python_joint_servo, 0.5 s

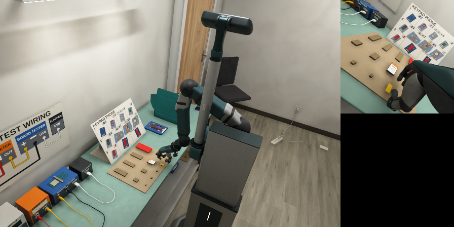R joints -95 57 132 -46 10, 1 396 43, -11 -1 -99, 5 100 -1, 16, tips 17 25 107, 17 69 108, 6 43 74. Torso joints 790. Base. Camera -1012 -59 1150, 77 34 -55, 45 -89 9
arm.servo_j([-1.666, 0.999, 2.307, -0.804, 0.178])
arm.gripper.move(0.016)
arm.move_thumb(0.017, 0.025, 0.107)
arm.move_index(0.017, 0.069, 0.108)
arm.move_middle(0.006, 0.043, 0.074)
torso.move(0.790)
base.move(0.000, 0.000, 0.000)

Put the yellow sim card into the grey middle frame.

arm.servo_j([-1.669, 1.028, 2.287, -0.815, 0.180])
arm.move_index(0.018, 0.069, 0.108)
